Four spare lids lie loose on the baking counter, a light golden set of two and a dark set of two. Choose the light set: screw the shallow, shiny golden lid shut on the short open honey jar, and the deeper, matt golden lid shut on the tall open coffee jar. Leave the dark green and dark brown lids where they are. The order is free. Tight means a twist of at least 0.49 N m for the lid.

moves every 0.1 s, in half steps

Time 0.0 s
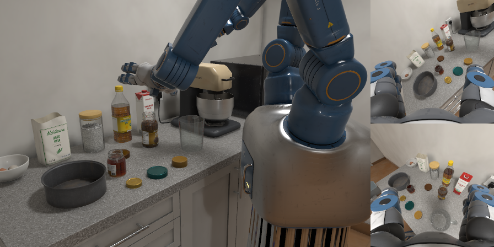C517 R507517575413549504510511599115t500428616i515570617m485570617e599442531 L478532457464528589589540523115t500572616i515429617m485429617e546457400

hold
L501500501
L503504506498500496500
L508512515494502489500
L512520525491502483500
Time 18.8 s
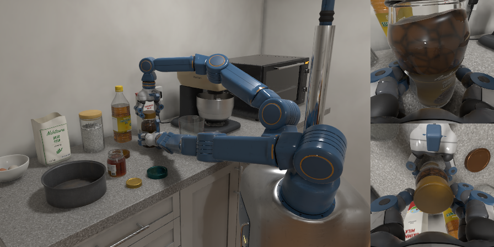C517 R459592594497600499408496460055t500461615i516538617m485539617e535540574 L459621592452518586587500549069t500547616i515458617m484453617e522590481

R498504496499614499500
R498504496500614500500e498494496
R500504497500614500500
R499504499500612500500
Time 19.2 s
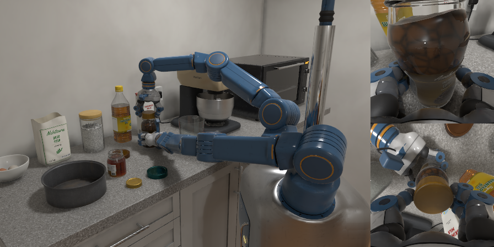C517 R459592594497600501409496542055t500461615i516538617m485539617e535537573 L459621592452518586587500549069t500547616i515458617m484453617e522590481

R497504497500612500500
R496504499500614500500i495480494
R497504500500614500500
R497504500500614500500
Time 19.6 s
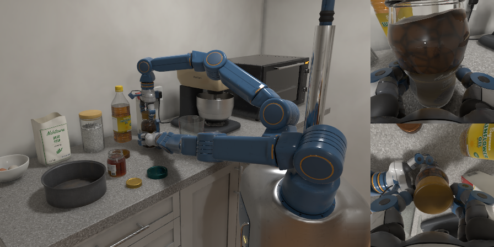C517 R458593594499600504471496596055t500461615i515538617m485539617e533536570 L459621592452518586587500549069t500547615i515458617m484453617e522590481

R499504501500614500500e487508491
R499504501500610500500
R499504501499592501500
R499504501500570500500
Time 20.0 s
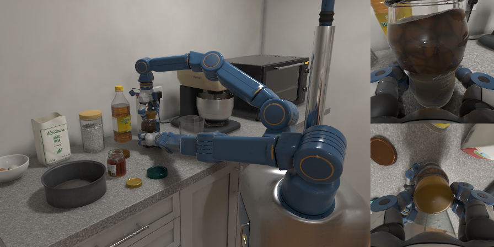C517 R458593594501600503546497589055t500461615i518538617m487539617e531537567 L459621592452518586587500549069t500546615i515457618m485452617e522590481

R500504503500550500500
R500504503500534500500i491481494m499478493
R500504503500520500500 Lt500477495i500524494m502525495
hold
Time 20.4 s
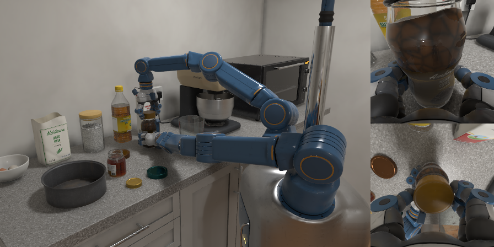C517 R458593594503600502565497576055t500461615i520537617m489539617e529537566 L460621592453518587588500547069t500545615i515456618m485451618e522590480

Ri489481494m497478493
hold
Rt500517495i493484496m498483496 Lt500482497i500519496m501520497
Rt500506499i498495499m499494499 Lt500494500i500507499m500507500
Rt500499500i500501500m501500500 Lt500501500i500499500m500499500
Rt500499500m500501500 Lt500501500i500499500m500499500
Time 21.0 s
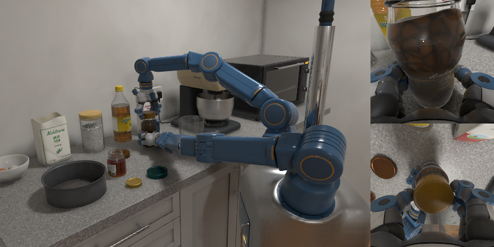C517 R458593594503600502565497575057t500460615i521538617m490540617e529537566 L460621592453518587588500548071t500546615i515454618m484450618e522590480

Rt500498500i499502500m500501500 Lt500502500i500499500m500499500
Rt500498500i499502500m500502500 Lt500502500i500498500m500498500
R500504500t500495500i498507500m499505500 Lt500507500i500494500m501494500
Rt500488500i497512500m497512500 Lt500514500i500488499m501489500
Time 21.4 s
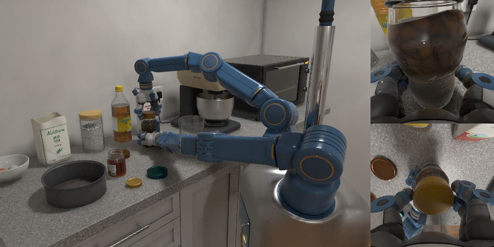C517 R458593594502600502567497574061t500458615i520540617m489542617e529538566 L460621593452518586587500549075t500548615i515453618m484448618e522590481

Rt500486500i496512500m496512500 Lt500515501i500487499m501488500
Rt500491500m497508500 Lt500510501m500493500
Rt500496500m498503500 Lt500504500m500498499
Ri498502500 Lm500502499
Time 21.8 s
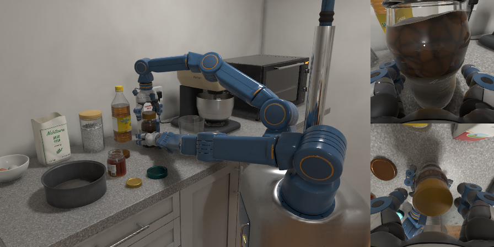C517 R458593594503600502567497574084t500446616i516552617m485553617e529537566 L459621593451518586587500549100t500562616i515440618m485438618e522590481

hold
hold
R500496500 L503496497
R501480496 L511492483
R501462484500494500500 L520490461
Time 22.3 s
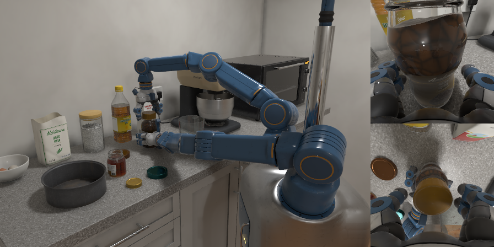C517 R458592594503600502567497574084t500446616i515552617m485553617e529537566 L460620591451517586587500549099t500562616i515439618m485440617e520587479

R498450455501468501500 L528490434
R498448425500440500500 L535490415
R498456408500418500500e521458486 L537488404
R496468401500404500500e518466489 L537488398
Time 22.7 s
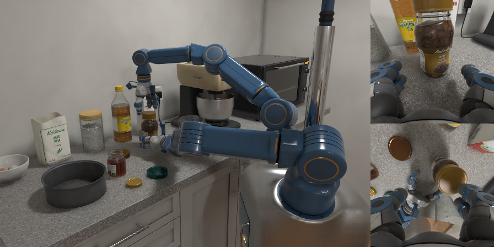C517 R457582580501600503533496594084t500446616i515552617m485553617e533529563 L467618574451518585587500550100t500562616i515439618m485440617e508574460

R497480405500398500500 L534488398500498500500
R498488408499398499500 L532490397499494499500
R498492414499398499500 L534488398497482494500
R498494419499396501500 L533488400494464492500
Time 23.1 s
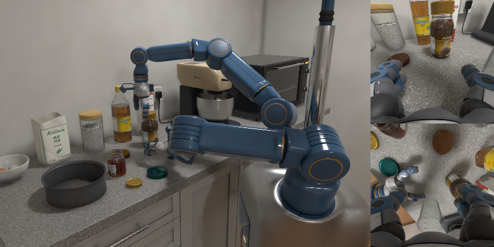C517 R456579562499600504466496594084t500446616i515552617m485553617e534524560 L474617554448519583584500553100t500562616i515439618m485440617e504564441

R498498422499396501500e497500497 L533490400493450490500
R497500424499398499500e490508496 L531490401491444489500
R497502424499398499500e487510493 L530490402491440489500
R497502424500396500500e486508492 L531490404491438492500
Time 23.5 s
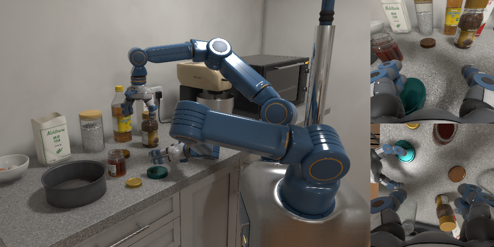C517 R456578543497600501406497533084t500446616i515552617m485553617e533524559 L481615529420530553555498584100t500562616i515439618m485440617e505555439

R498506425500396500500e481514491 L533490402494440495500
R498512428500398500500e478518491 L533490402496444496500
R497524429500398500500e474524493 L526490418497458497500
R496534428500396500500 L517492443497474500500
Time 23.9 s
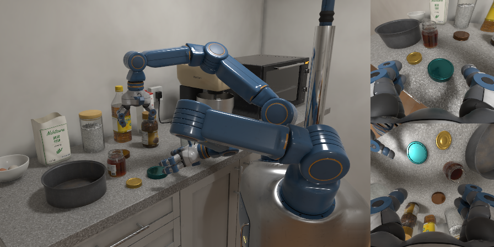C517 R455581527497600499410497457084t500446616i515552617m485553617e528528557 L488613508408534518519500598100t500562616i515439618m485440617e506555441

R498544431499396499500 L509496470500486500500
R499554436499398499500 L504498490
R497566438499398501500e464550492
R497576438499398501500e461556489
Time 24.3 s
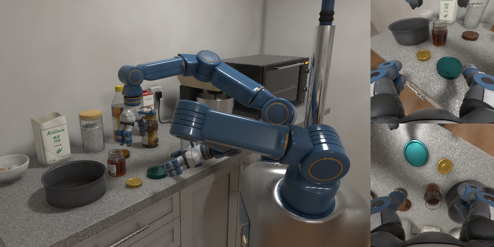C517 R454593512499600497466497406084t500446616i515552617m485553617e521537554 L489613504407535512513501599100t500562616i515439618m485440617e505555440

R497586441500404500500e463560485 L500498503
R499592445500414500500
R500580462500442500500
R501556482499474501500
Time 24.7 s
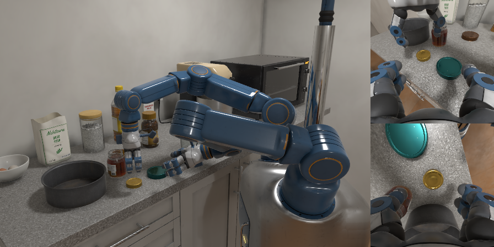C517 R454612501502600497527497404084t500446616i515552617m485553617e513549550 L489613504407535512513500599100t500562616i515439618m485440617e505555440

R503530494
hold
R500500500
hold
R500500500t500503500i500497500m500498500 Lt500497500i500501500m500502500
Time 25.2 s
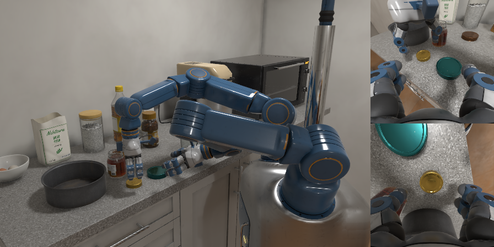C517 R454616500501600496529496405084t500446616i515552617m485553617e513550550 L489612504407534512513500599100t500562616i515439618m485440617e505555440

R501510501t500506500i500494500m500495500
R501522501 Lt500491501i500506501m500507501
R501538501t500506500i500494500m500495500 Lt500499500i500503500m500502500
R501548501t500506500i500494500m500495500
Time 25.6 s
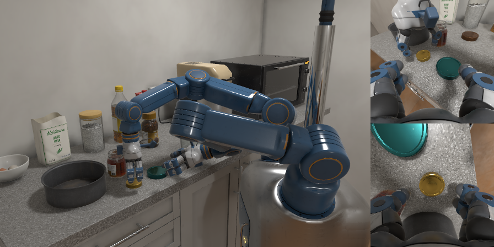C517 R454621500501600497529496404074t500451616i515547617m485549617e512553550 L489612505407534512513500599091t500557616i515442618m485444618e505555440

R501544499t500506500i500495500m500495500e493528502
R501530499t500505500i500495500m500495500
R501518499t500505500i500495500m500495500
R501508501t500505500i500495500m500495500
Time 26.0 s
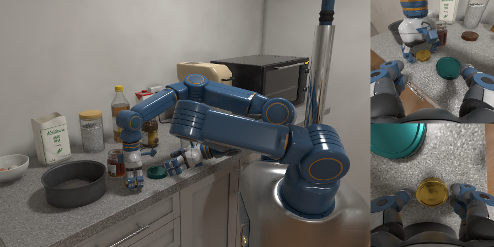C517 R454628500501600497529497404064t500456615i515542617m485543617e511556550 L489612505407534512513500599093t500559616i515443618m485443617e505555440

R500510500i500495500m500495500
R501512499t500505500i500495500m500495500
Ri500495500m500495500
Rt500505500i500495500m500495500
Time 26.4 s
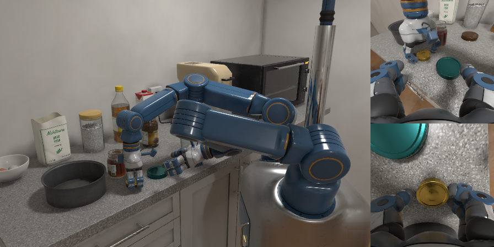C517 R454628500500600498529498404057t500458615i515537617m485538617e511556550 L490612505407534512513500599093t500559616i515443618m485443617e505555440

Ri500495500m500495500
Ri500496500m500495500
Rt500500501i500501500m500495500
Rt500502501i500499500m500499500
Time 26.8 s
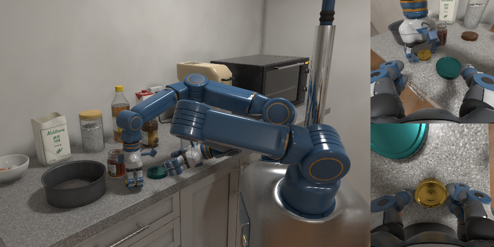C517 R454628500500600498529499404054t500458615i515534617m485534618e511556550 L490612505407534512513500599093t500559616i515443618m485443617e505555440

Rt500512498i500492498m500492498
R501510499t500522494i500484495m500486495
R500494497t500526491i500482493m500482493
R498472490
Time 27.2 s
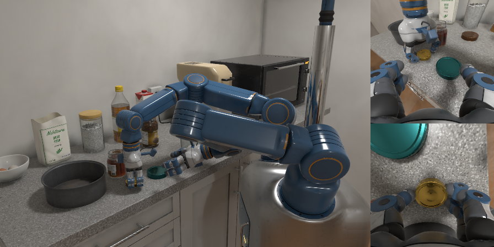C517 R454627500501600498529497404049t500461615i516531617m484533617e511556550 L489613505407534512513500599093t500559616i515443618m485443617e505555440

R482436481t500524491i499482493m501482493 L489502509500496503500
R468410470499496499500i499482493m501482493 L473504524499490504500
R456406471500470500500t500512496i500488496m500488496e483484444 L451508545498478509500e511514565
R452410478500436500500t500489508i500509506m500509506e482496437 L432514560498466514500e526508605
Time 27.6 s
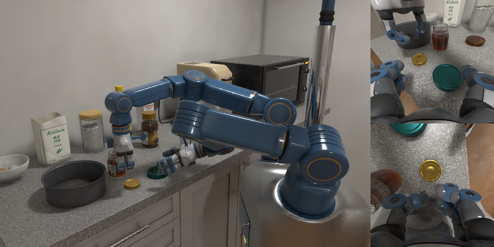C517 R446608494501600497544497410007t500484607i515513610m485514611e509551542 L481614511405530500501502600093t500559616i515443618m485443617e506557448

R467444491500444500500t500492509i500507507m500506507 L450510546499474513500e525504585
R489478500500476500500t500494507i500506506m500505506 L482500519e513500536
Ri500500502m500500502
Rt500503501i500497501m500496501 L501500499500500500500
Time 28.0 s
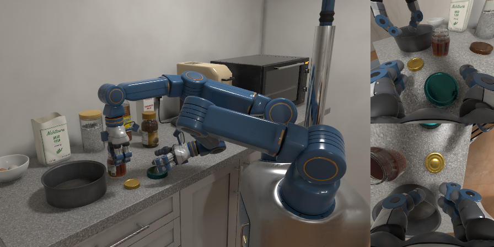C517 R443603494502600497560496420021t500477616i515520617m485521617e508551536 L476615515404526492493502600094t500559616i515443618m485443617e510558459

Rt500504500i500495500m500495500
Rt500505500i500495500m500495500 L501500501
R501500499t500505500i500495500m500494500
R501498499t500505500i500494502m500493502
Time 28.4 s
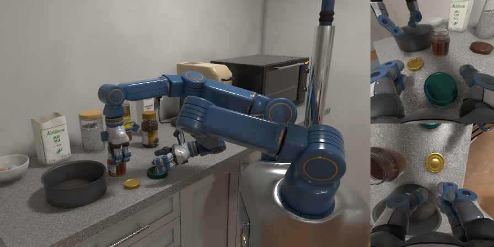C517 R443603494502600497560496420012t500481616i515516618m485516618e508551536 L476615515404526492492502600094t500559616i515443618m485443617e510558459

Rt500505500i500493503m500493502
Rt500505500i500492501m500492500
Rt500505500i500492499m500493499
R504502501500498500500t500497500i500497498m500498499 L503498497
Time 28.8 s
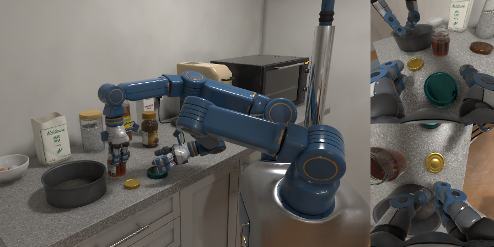C517 R443603494502600497560496420000t500487616i515509620m485509620e508551536 L476615515404526492492502600094t500559616i515443618m485443617e510558459

R516508506500488500500t500491500i500511498m500512499 L515496489500504497500e503478494
R527518512500474500500t500485500i500519498m500514497 L527494479500510494500e505458486
R539534517500454500500t500482500i500522500m500522498 L544492464501520490500e501452463
R543548518500446500500t500480500i500523500m500524498 L553490454502526489500e496454442
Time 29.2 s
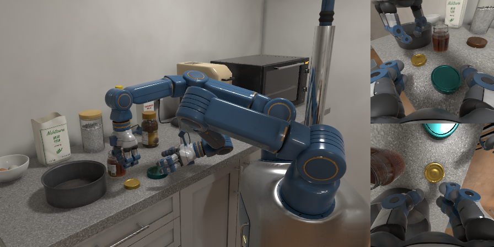C517 R450609497503600498578497438028t500472616i515523618m485522618e510552543 L484614510405531503504502600094t500559616i515443618m485443617e510550455

R530548511500466500500t500480499i500520499m500526499 L546490458501522490500e496466448
R514538505500488500500t500479500i500524499m500522500 L533494473500514494500
R504520501t500483500i500521499m500520500 L515496487
Rm500514499
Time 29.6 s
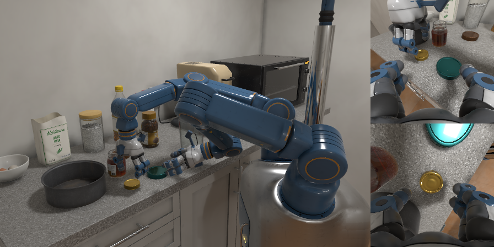C517 R453616498503600498584497446073t500450616i515546618m485546618e511554548 L489612505407534512513501599094t500559616i515443618m485443617e510545447

Rm500509499
hold
L501500501
Ri500500499m500499500
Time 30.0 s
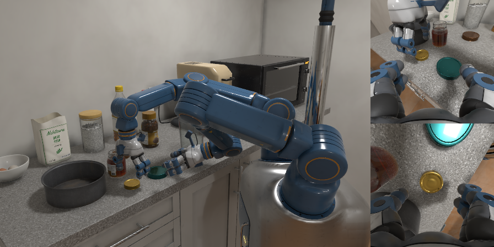C517 R453616498503600498584497446083t500447616i515552617m485552617e511554547 L489613505407534511513501599094t500559616i515443618m485443617e510545447

R501508501t500504500i500495500m500495500
R501520501
R501534501i500494500m500495500
R500546500t500504500i500495500m500495500
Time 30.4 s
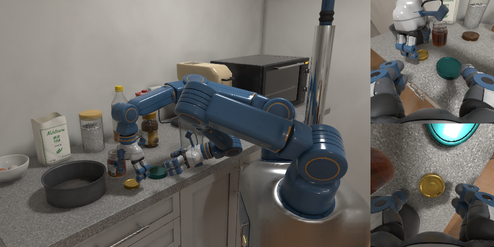C517 R453621498503600498584497446075t500450616i515547617m485547617e510556548 L489613505407534511513501599094t500559616i515443618m485443617e510545447

R501546499t500504500i500495500m500495500
R503534500t500504500i500495500m500495500
R500520500t500504500i500495500m500495500
R500510500t500505500i500495500m500495500
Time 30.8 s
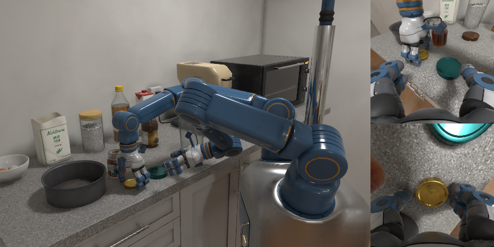C517 R452628498502600499584497446066t500454616i515542617m485542617e509559547 L490612505407534511513501599094t500559616i515443618m485443617e510545447

R501508499t500505500i500495500m500495500
R503510500i500495500m500495500
Rt500505500i500495500m500495500
Ri500495500m500495500
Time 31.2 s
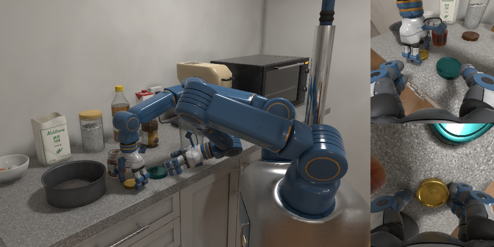C517 R452628498501600499584499446060t500455616i515537617m485537617e510559548 L490612505407534511513501599094t500559616i515443618m485443617e510545447

Rt500505500i500495500m500495500
Ri500495500m500495500
Rt500502500i500495500m500495500
Rt500500499i500495500m500495500
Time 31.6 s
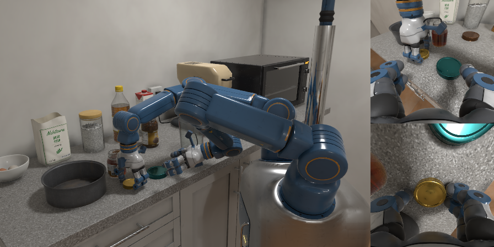C517 R452628498501600499584499446055t500455616i515532617m485532618e510559548 L490613505407534511513501599094t500559616i515443618m485443617e510545447

Ri500495500m500495500
Ri500495500m500495500
R500496500t500506500i500497499m500496499e502510504 L490502507500498500500
R499478501t500516498i500491496m500491496 L475504521500492503500
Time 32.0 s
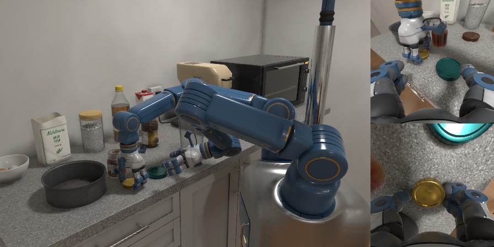C517 R452627498502600499584497446052t500455615i515529617m485529618e509560548 L488613506406534510511501599094t500559616i515443618m485443617e510546447

R490446505499486499500t500525494i500485493m500484493 L455508540500482508500
R479414508499462499500t500525493i500483492m501482492 L437510556498470514500
R468402511499442499500t500525492i499482492m501481491 L426512563497462519500
R462404512500432500500i497482492m503480491 L426512563498460520500
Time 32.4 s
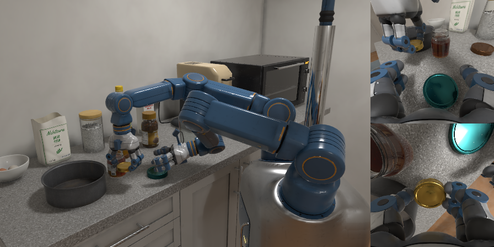C517 R447609500503600499597496475048t500458615i517528617m483529617e510554545 L473615518404523487487503599094t500559616i515443618m485443617e511555462

R461410513500438500500 L427512555498462520500
R461414513500462500500m504480491 L427512544499468518500
R461420513501482501500 L426512536499474516500
R469436510501492501500 L436508517499486510500
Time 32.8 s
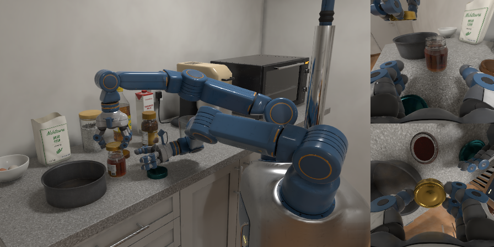C517 R438591503503600499600497501048t500458615i517528617m483529617e508549533 L457618527407511464464501593094t500559616i515443618m485443617e519571480

R479454508 L452504502
R489474503i495482492m504480491 L470502497
hold
hold
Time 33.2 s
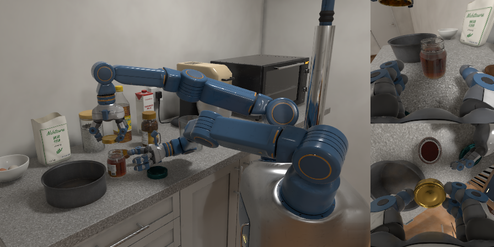C517 R436587503503600500600497501048t500458615i517528617m483529617e507548526 L452619526407510464464501593094t500559616i515443618m485443617e520575481

Rm505480491
L499498499t500497500i500502500m500503500
L487500493t500494500i500504500m500505500
L470502489i500504500m500505500
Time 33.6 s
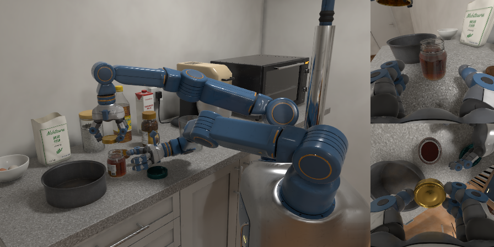C517 R436587504503600500600497501048t500458615i517528617m483529617e507548526 L450619526407510464464501593088t500556616i515445618m485445617e520575481

Ri494482492m506480490 L451506482t500494500i500504500m500505500
L438506479t500494500i500504500m500505500
L447506481500500500500t500494500i500505500m500505500
L465504487t500494500m500505500
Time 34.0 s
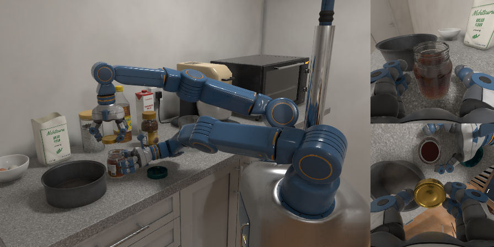C517 R436587503503600500600497501048t500458615i516528617m483529617e507548526 L438620521407510464464501593077t500550616i515449618m485451617e519579479

L483500495t500495500i500505500m500505500
Ri493482492m507480491 L496500499t500494500i500505500m500505500
Lt500495500i500505500m500505500
Lt500495500i500505500m500505500
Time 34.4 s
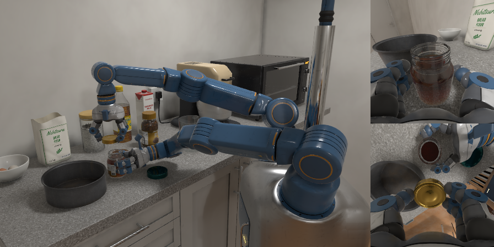C517 R436587504503600500600497501048t500458615i516528617m483529617e507548526 L437620521407510464464501593067t500544616i515454618m485456617e519580479

Lt500500501i500505500m500505500
Lt500501500i500505500m500505500
Ri493482492m508480490 Li500505500m500499500
Li500505500m500499500
Lt500497500i500502500m500502500
Lt500487498i500509498m500511498
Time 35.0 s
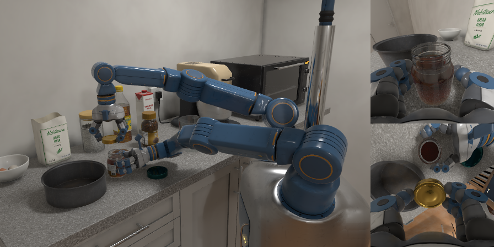C517 R436587504503600500600497501048t500458615i516528617m484529617e507548526 L437620521407510464464501593064t500545616i515459618m485457617e519580479

Lt500478494i500516496m500518496
Lt500475492i500520494m500520495
Lt500475492i500521494m500521495
Ri492482492m509480490
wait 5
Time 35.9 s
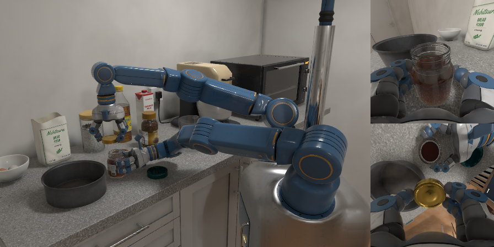C517 R436587504503600500600497501048t500458615i516528617m484529617e507548526 L437620521407511464464501593060t500542615i515460617m485459617e519580479

R502506510i491482491
R501516523
R500526538e500516535
R499534548
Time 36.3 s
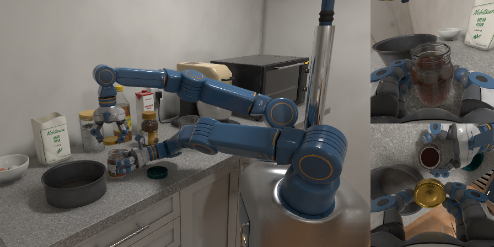C517 R436590508503600500600497501048t500458615i516528617m484529617e507550531 L437620521407511464464501593060t500542615i515460617m485459617e519580479

R499540554
R499542554
R500540541i490482491m510479490
R501536525
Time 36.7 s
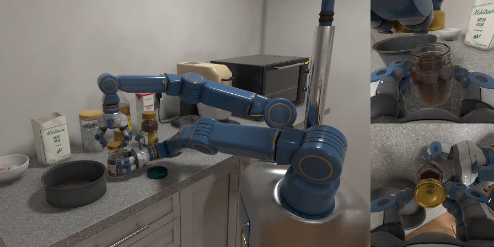C517 R436599519503600500600497501048t500458615i516528617m484529617e508553540 L437620521407511464464501593060t500542615i515460617m485459617e519580479

R500526511
R500518503
R501514501
R501514501
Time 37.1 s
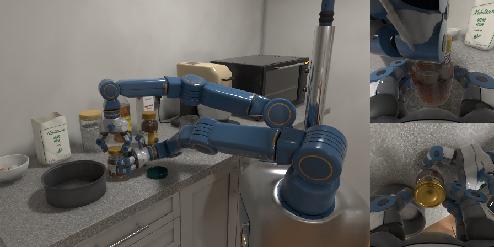C517 R436604520503600500600497501048t500458615i516528617m484530617e508555542 L437620521407511464464501593060t500542615i515460617m485459617e519580479

hold
R501502499
hold
hold
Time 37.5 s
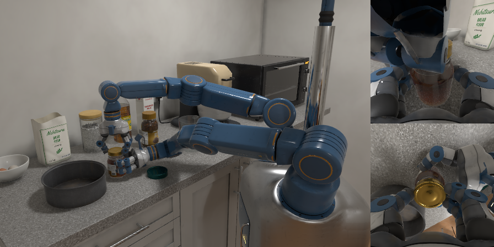C517 R436606520503600500600497501048t500458615i516528617m485530617e508556542 L437620521407511464464501593060t500542615i515460617m485459617e519580479

hold
hold
R501504499
R501510499
R501508499500506500500 L501500501
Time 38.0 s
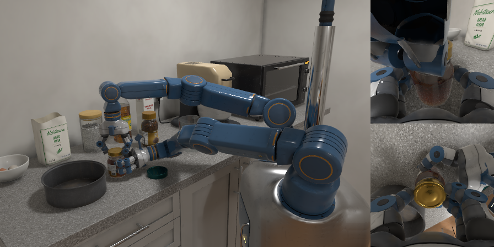C517 R436606520503600500600497500048t500458615i516528617m485530617e508556542 L437620521407511464464501593060t500542615i515460617m485459617e519580479

R500506497500516500500
R500506497500540500500
R500506494500568500500e494508500
R500506494499590499500 Li498521494m501522494
